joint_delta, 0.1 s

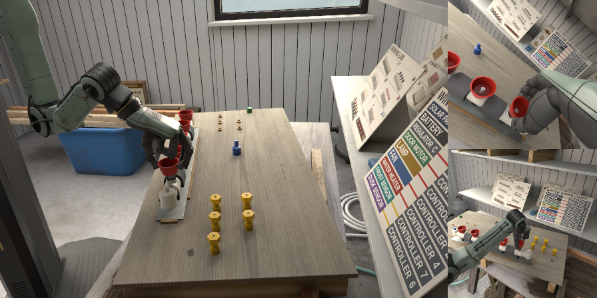R joints 51 0 122 21 -90 -31, 420 -284 844, 0 -1 -100, 97 -24 1, 47, tips 19 21 149, 31 86 150, 8 88 150, -13 52 67. Torso joints 619. Base. Camera 396 -1098 1264, 19 88 -44, 97 -24 -7

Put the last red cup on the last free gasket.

R500491485500524492485t500511498i500495499m500494499r500500500 B500500500
